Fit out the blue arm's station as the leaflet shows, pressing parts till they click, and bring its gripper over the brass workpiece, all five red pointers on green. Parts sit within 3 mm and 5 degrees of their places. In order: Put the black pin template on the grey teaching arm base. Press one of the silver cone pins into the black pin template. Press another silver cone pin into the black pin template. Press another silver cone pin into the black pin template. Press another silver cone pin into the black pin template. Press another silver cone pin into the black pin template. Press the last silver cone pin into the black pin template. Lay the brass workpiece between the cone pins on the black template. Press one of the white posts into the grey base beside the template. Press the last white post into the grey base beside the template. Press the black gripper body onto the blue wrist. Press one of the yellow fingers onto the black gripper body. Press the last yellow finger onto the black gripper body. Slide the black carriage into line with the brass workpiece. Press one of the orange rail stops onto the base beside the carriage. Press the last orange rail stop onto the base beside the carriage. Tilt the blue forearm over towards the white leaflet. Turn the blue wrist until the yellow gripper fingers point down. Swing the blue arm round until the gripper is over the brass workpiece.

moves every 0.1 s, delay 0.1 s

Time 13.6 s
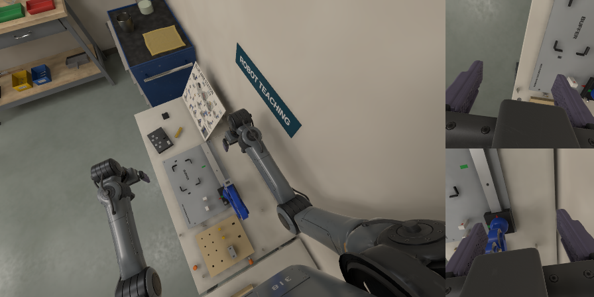C567 R513693338500600500589500545094e555647258 L403695290500600500589500545094e442645208 E473567

hold
L500489497503499502500
L499472492508497506500
L499464484512496508500
L499463476514495509500
L498465469514495509500
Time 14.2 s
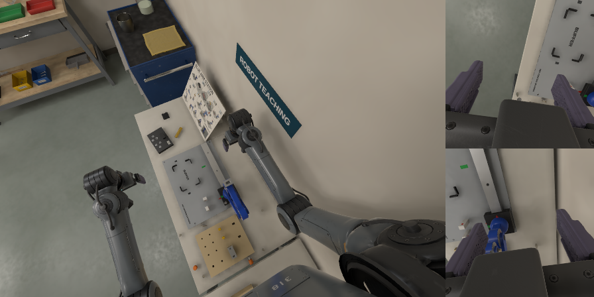C567 R513693338500600500589500545094e555647258 L403683285491599513587502549094e444647200 E473567

L499468465514495509500
L499472462514495509500
L499475460515496509500
L499484461515496508500
L500495465513496507500
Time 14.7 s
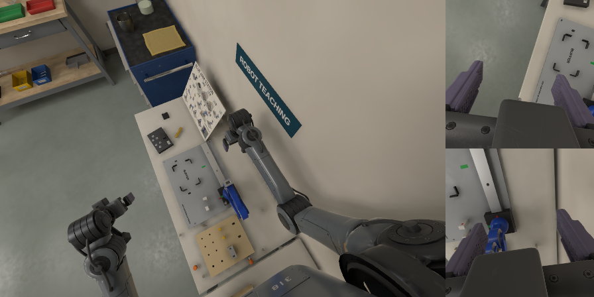C567 R513693338500600500589500545094e555647258 L402667265472588538582501557094e452650170 E473567

L499500476509497505500
L499501489
L499500498
L499500500500500501500
hold
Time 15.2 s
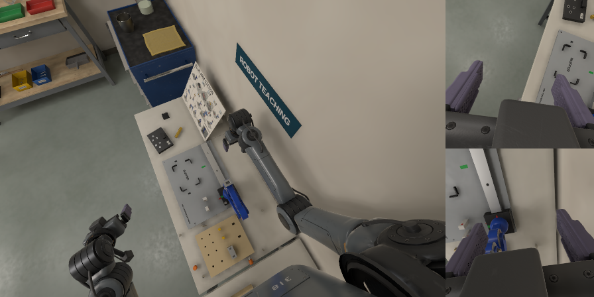C567 R513693338500600500589500545094e555647258 L402666257466582546580500560094e468646158 E473567

hold
hold
R499499501
R493494505502498501500
R483485512505494501500
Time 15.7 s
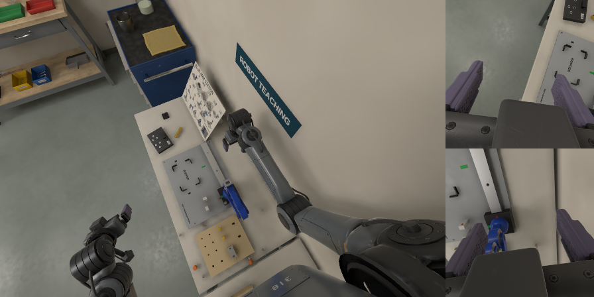C567 R513693338500600500589500545094e555647258 L402667257466582546580500560094e466646157 E473567

R472475519508491502500
R462464525511488502500
R453454529515485502500
R446444531518482502500
R442435530520480501500
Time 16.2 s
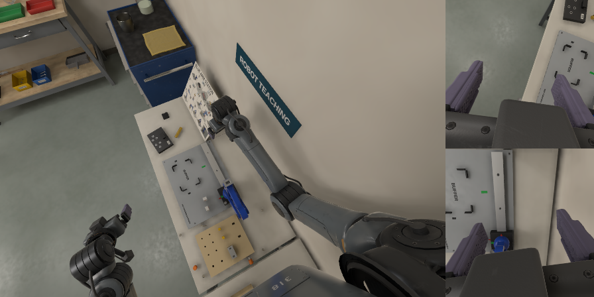C567 R493674350494598521577491563094e550643267 L402666257466582546580500560094e466646157 E473567

R440427527522478500500
R439422523524478499500
R440419517525478498500
R443417511526478496500
R448419505527479495500e485465530
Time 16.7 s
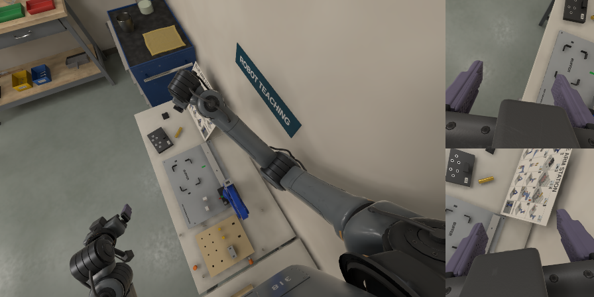C567 R460632363481581556546457578094e541629287 L402666257466582546580500560094e466646157 E473567

R454424500526481494500
R457425495527482492500
R464433494525485492500
R472446492522488493500e493470517 L500500500
R478455491519490493500
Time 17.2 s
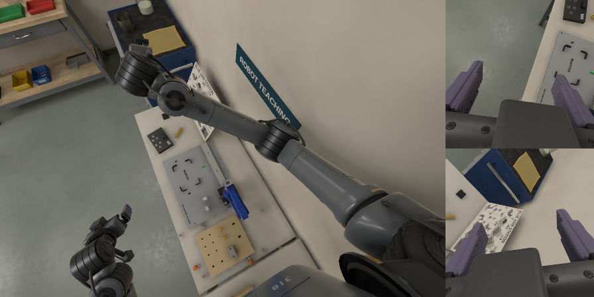C567 R437593362468551580514419558094e534608302 L402667257466582546580500560094e466646157 E473567

R483464492516492494500
R488472495512494495500
R492482496508496497500
R495491497504498499500
hold
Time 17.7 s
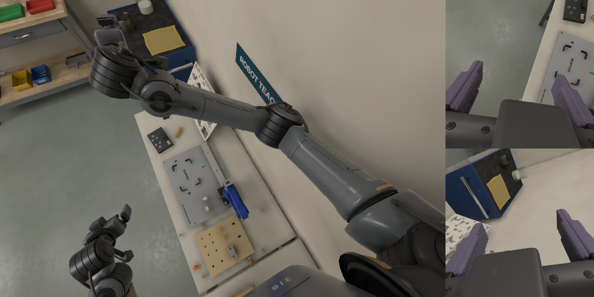C567 R430577358462535586500407538094e532597307 L402666257466582546580500560094e466646157 E473567

hold
hold
B500502497
B499508485
B499517467
B499526451
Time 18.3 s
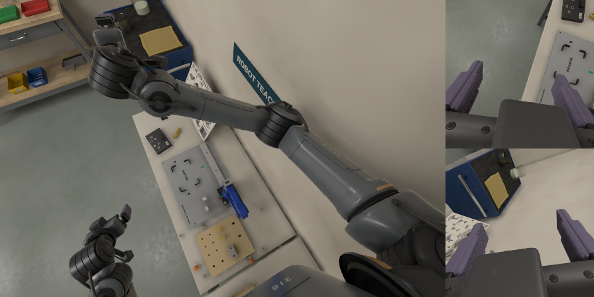C567 R430577358462535586500407537094e531596308 L402666257466582546580500560094e468646157 E473567

B499531444
B499531444
B499526452
B499517467
B499507485
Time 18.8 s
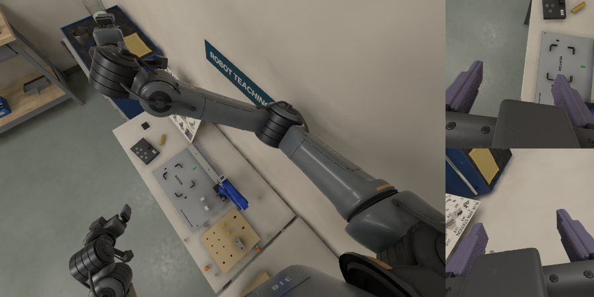C567 R430577358462535586501407538094e532596308 L402666257466582546580500560094e467646157 E473567

B498506488
B496513474
B493522456
B491528445
B491530443
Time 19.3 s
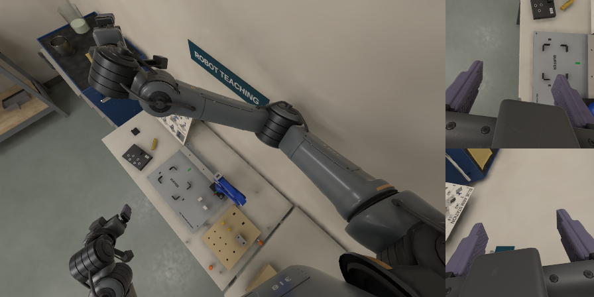C567 R430577358462535586501407538094e531596309 L402666257466582546580500560094e468646157 E473567

B492527450
B495519464
B497509482
B497505488
B494510478
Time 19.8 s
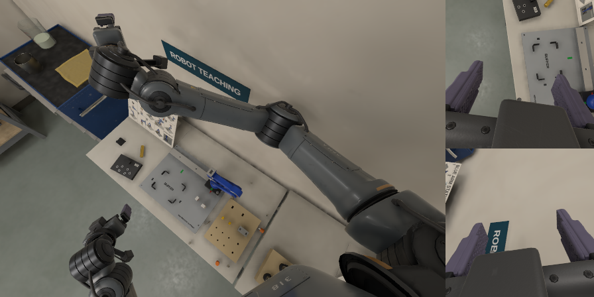C567 R430577358462534586501407538094e532597308 L402666257466582546580500560094e466646157 E473567

B489519460
B486525446
B485527442
B486525448
B489519460
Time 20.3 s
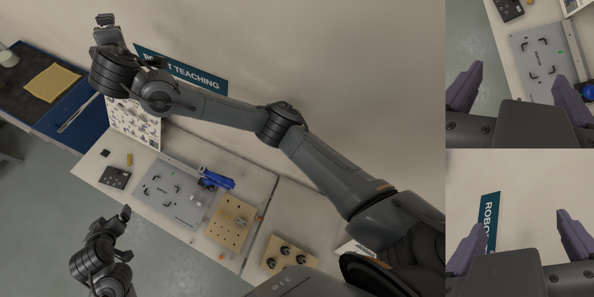C567 R430577358462535586500407538094e531596309 L402666257466582546580500560094e468646157 E473567

B494510479
B497504489
B493507481
B486514463
R500501499 B481520449
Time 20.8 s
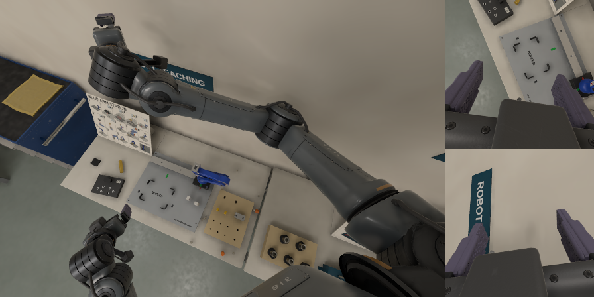C567 R430577358462534586501407537094e531596309 L402666257466582546580500560094e467646157 E473567

B478522443
B479521445
B483517456
B490511473
hold
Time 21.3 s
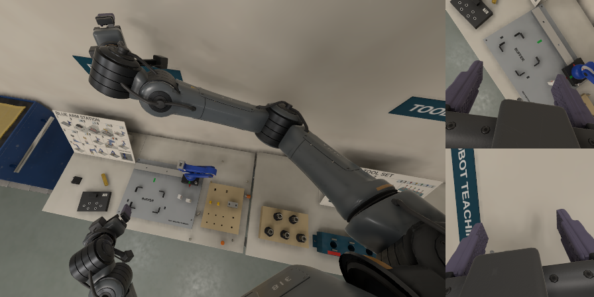C567 R430577358462535586500407538094e531596309 L402666256466582546580500560094e467646157 E473567

hold
hold
hold
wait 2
R500501500
R500503500 L500503500
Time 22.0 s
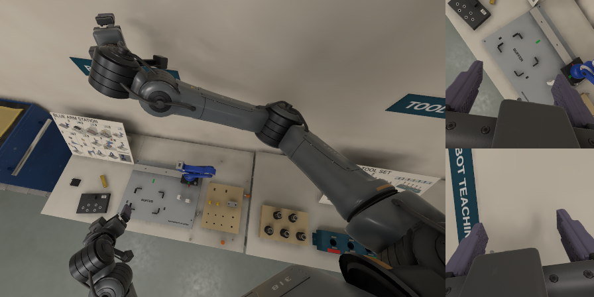C567 R430577358462535586501407538094e532596308 L402666257466582546580500560094e466646157 E473567

R500506500e500507500 L500507500e500507500
R500510500e499512500 L500511500e499513500
R500514500e499515500 L500513500e499516500
R500517500e500517500 L500516500e500517500
R500521500e501520500 L500521500e501519500
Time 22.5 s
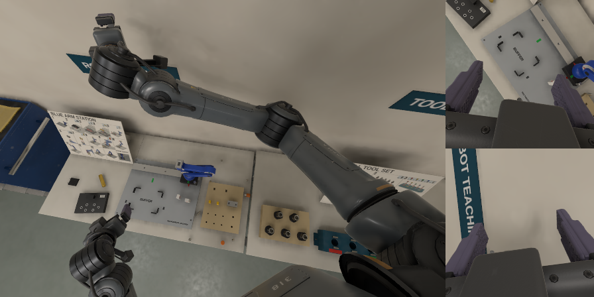C567 R430577358462535586501407538094e532596308 L402666257466582546580500560094e466646157 E473567

R500524500e501521500 L500524500e502520500
R500525500e502522500 L500525500e502520500
R500522500e501521500 L500522500e501520500
R500521500e500520500 L500521500e500520500
R500519500e500520500 L500519500e499520500
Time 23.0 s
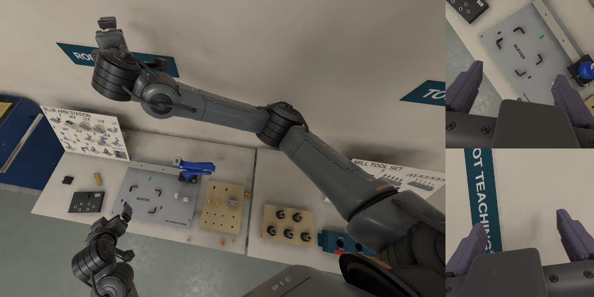C567 R430579358462535586500407538094e533597308 L402668257466582546580500560094e467646157 E473567

R500521500e500521500 L500521500e500520500
R500519500e500520500 L500520500e500520500
R500520500e500520500 L500520499e500520500
R500519500e500520500 L500519500e500520500
R500519500e500520500 L501519500e500520500
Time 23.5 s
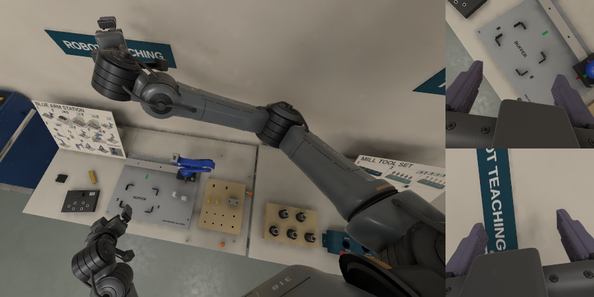C567 R430579358462535586501407538094e533597308 L402668257466582546580500560094e467646157 E473567

R500520500e500520500 L500520500e500520500
R500520500e500520500 L500520500e500520500
R500520500e500520500 L500520500e499520500
R500521500e500520500 L500521500e500520500
R500521500e500520500 L500520500e500520500
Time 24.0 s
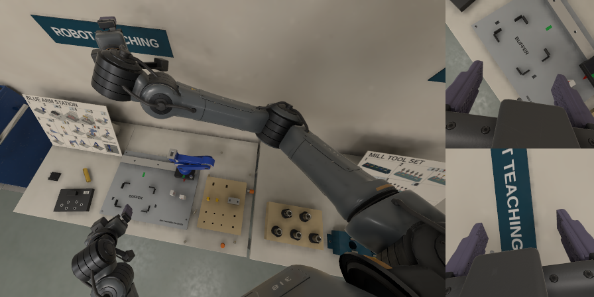C567 R430579358462535586500407538094e533597308 L402668257466582546580500560094e467646157 E473567

R500520500e500520500 L500519500e500520500
R500518500e500520500 L499519500e500520500
R500520500e500520500 L500521500e500520500
R500520500e500520500 L501520500e500520500
R500519500e500520500 L501519500e500520501
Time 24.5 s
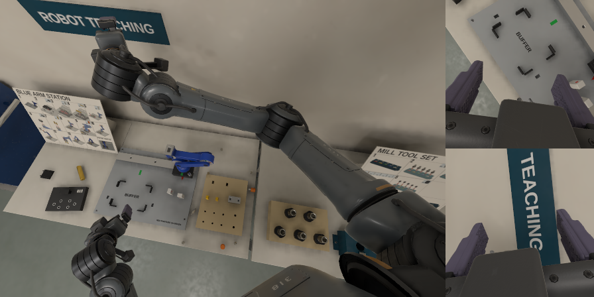C567 R430579358462535586501407538094e533597308 L402668257466582546580500560094e467646157 E473567

R500519500e500520500 L499519500e500520500
R500520500e500520500 L499520500e500520500
R500521500e500520500 L500521500e500520500
R500520500e500520500 L501520500e500520500
R500519500e500520500 L500519500e499520500
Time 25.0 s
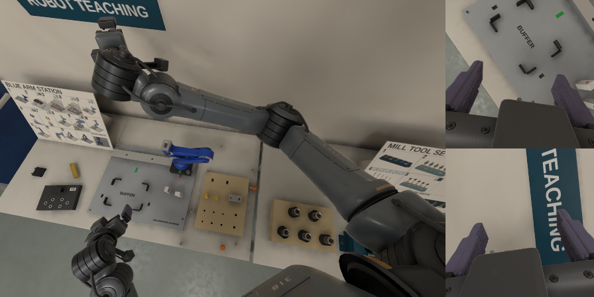C567 R430579358462535586501407538094e533597308 L402668257466582546580500560094e467646157 E473567

R500519500e500520500 L499519500e500520500
R500520500e500520500 L500519500e500520501
R500520500e500520500 L501520500e500520500
R500520500e500520500 L500520500e500520500
R500520500e500520500 L499520500e500520500
